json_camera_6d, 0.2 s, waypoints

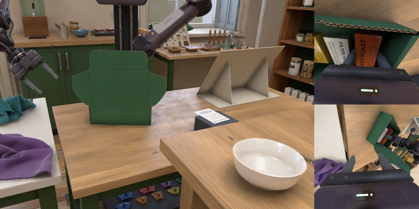R -411 -78 985, 69 69 23, 62 -72 31, 70. L -83 33 1120, -2 98 21, 100 2 2, 62. Base. Camera 484, 3 -92 -38
{"right": {"position": [-0.411, -0.078, 0.985], "rotation": [-0.378, 0.068, 0.923, 0.623, -0.719, 0.308], "gripper": 0.070}, "left": {"position": [-0.083, 0.033, 1.120], "rotation": [-0.018, -0.215, 0.976, 1.000, 0.019, 0.023], "gripper": 0.062}, "base": [0.000, 0.000, 0.000]}

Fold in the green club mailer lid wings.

{"right": {"position": [-0.398, -0.072, 0.971], "rotation": [-0.378, 0.068, 0.923, 0.623, -0.719, 0.308], "gripper": 0.070}, "left": {"position": [-0.083, 0.009, 1.110], "rotation": [-0.018, -0.215, 0.976, 1.000, 0.019, 0.023], "gripper": 0.062}, "base": [0.000, 0.000, 0.000]}
